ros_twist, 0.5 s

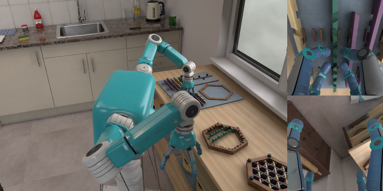R 303 -445 344, 0 0 -100, 83 56 0, 126, tips 0 -73 123, 72 0 123, 0 72 123, -72 0 123. L 328 477 44, 0 0 -100, 28 96 0, 26, tips 0 20 123, 20 0 123, 0 -20 123, -20 0 123. Base. Camera 293 -1094 974, -14 85 -51, 99 15 -3

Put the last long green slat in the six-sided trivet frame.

right_twist: {linear: {x: 0.000, y: 0.000, z: 0.000}, angular: {x: 0.00, y: 0.00, z: 0.00}}
right_gripper: {position: 0.126}
right_thumb: {thumb_x: 0.000, thumb_y: 0.000, thumb_z: 0.000}
right_index: {index_x: 0.000, index_y: 0.000, index_z: 0.000}
right_middle: {middle_x: 0.000, middle_y: 0.000, middle_z: 0.000}
right_ring: {ring_x: 0.000, ring_y: 0.000, ring_z: 0.000}
left_twist: {linear: {x: 0.000, y: 0.000, z: -0.025}, angular: {x: 0.00, y: 0.00, z: 0.00}}
left_gripper: {position: 0.013}
left_thumb: {thumb_x: 0.000, thumb_y: -0.015, thumb_z: 0.000}
left_index: {index_x: -0.015, index_y: 0.000, index_z: 0.001}
left_middle: {middle_x: 0.000, middle_y: 0.015, middle_z: 0.000}
left_ring: {ring_x: 0.010, ring_y: 0.000, ring_z: 0.001}
cmd_vel: {linear: {x: 0.000, y: 0.000}, angular: {z: 0.000}}
